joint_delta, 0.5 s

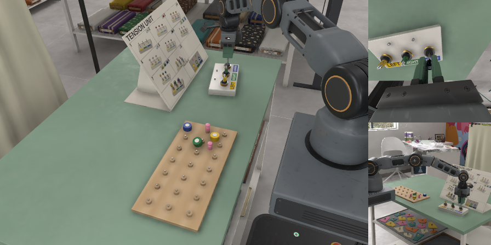R joints 48 71 42 0 67 -60, 484 -467 90, 0 0 -100, 21 -98 0, 12. Torso joints 496. Base. Camera 153 664 701, 33 -70 -63, -92 -40 -4

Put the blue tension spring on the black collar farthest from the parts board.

R500510496500494500497 B500500500
